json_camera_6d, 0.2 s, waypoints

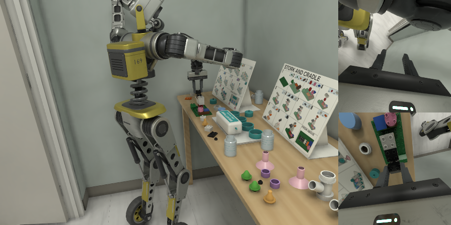R 175 -133 1519, 8 93 36, -99 13 -10, 30. L -177 -336 1477, -55 80 24, -60 -58 55, 46. Base. Camera 552, -9 -93 -36
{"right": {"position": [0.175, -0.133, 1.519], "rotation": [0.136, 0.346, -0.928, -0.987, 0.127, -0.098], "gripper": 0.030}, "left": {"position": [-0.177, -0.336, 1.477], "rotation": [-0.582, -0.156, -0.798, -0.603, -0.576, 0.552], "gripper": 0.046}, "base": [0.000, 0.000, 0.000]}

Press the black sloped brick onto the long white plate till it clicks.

{"right": {"position": [0.177, -0.123, 1.519], "rotation": [0.136, 0.346, -0.928, -0.987, 0.127, -0.097], "gripper": 0.021}, "left": {"position": [-0.177, -0.336, 1.477], "rotation": [-0.585, -0.159, -0.795, -0.599, -0.576, 0.556], "gripper": 0.046}, "base": [0.000, 0.000, 0.000]}
